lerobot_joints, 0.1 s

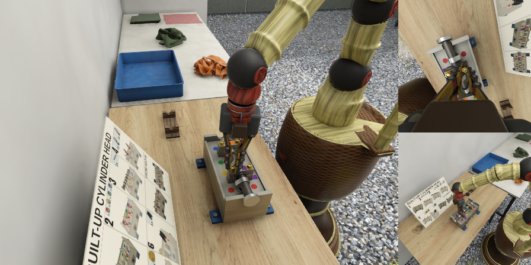R joints -26 7 29 92 0 53 -46, 523 245 161, 0 0 -100, 95 -30 0, 12. Torso joints 165. Base. Camera 713 703 659, -16 -76 -63, -98 19 1
{"j1.pos": -26.4, "j2.pos": 6.8, "j3.pos": 28.6, "j4.pos": 91.7, "j5.pos": 0.0, "j6.pos": 52.6, "j7.pos": -46.2, "grip.pos": 9, "t1.pos": 164.7, "forward.pos": 0.0, "left.pos": 0.0, "turn_left.pos": 0.0}

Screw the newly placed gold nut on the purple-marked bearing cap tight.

{"j1.pos": -26.5, "j2.pos": 6.6, "j3.pos": 28.6, "j4.pos": 91.9, "j5.pos": -0.1, "j6.pos": 52.4, "j7.pos": -18.6, "grip.pos": 0, "t1.pos": 164.8, "forward.pos": 0.1, "left.pos": 0.0, "turn_left.pos": 0.0}
